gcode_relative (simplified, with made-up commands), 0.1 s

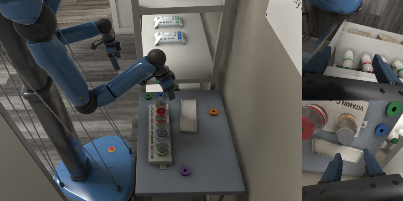R 473 -66 127, 23 9 -97, -38 93 0, 48. L 222 229 93, 15 0 -99, 0 100 0, 94. Base. Camera 390 -888 962, 0 68 -73, 100 -5 -4

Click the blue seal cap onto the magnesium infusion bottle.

T1 G91 G1 X-3.2 Y12.1 Z-9.1 A-0.3 B0.1 C3.7 S48.5
